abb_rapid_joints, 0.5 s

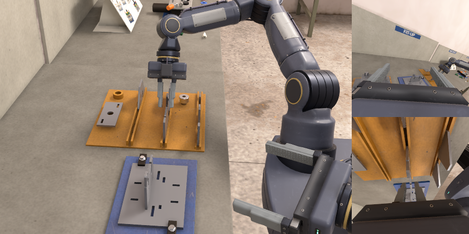R joints 64 48 75 95 -38 73 -73, 454 -257 104, 0 50 -87, -100 0 0, 22. L joints 38 -32 -32 134 61 84 72, 261 309 323, 88 -47 -7, -44 -86 26, 110. Torso joints 506. Base. Camera 356 801 736, 5 -84 -54, -100 -7 2
T_ROB_R: MoveAbsJ [64.1,48.1,75.3,95.2,-38.2,72.6,-73.0], vmax, fine, tool0;
T_ROB_R: g_MoveTo 21.7;
T_ROB_L: MoveAbsJ [38.4,-31.8,-31.5,134.2,61.5,83.5,72.4], vmax, fine, tool0;
T_ROB_L: g_MoveTo 110.0;
Set_torso [506.0];
Set_base [0.0,0.0,0.0];

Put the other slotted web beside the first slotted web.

T_ROB_R: MoveAbsJ [63.7,51.4,71.7,96.4,-41.2,69.0,-74.3], vmax, fine, tool0;
Set_base [0.1,0.1,0.0];
